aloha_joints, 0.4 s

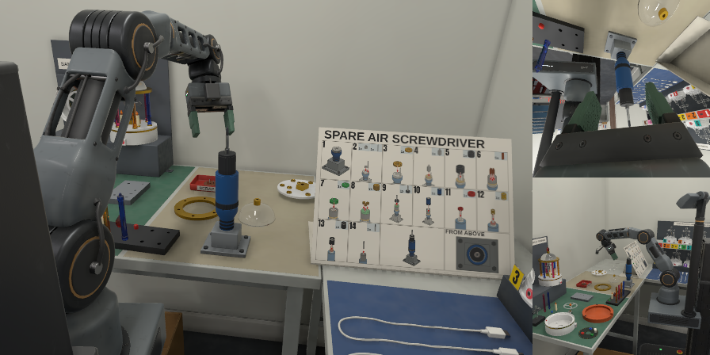R joints 14 29 70 -17 105 144, 478 -162 245, -47 -18 -87, 36 -93 0, 69. Torso joints 386. Base. Camera -341 -247 447, 93 -5 -36, -4 -100 5
[0.250, 0.507, 1.225, -0.302, 1.837, 2.512, 0.74, 0.386, 0.000, 0.000, 0.000]

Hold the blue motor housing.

done
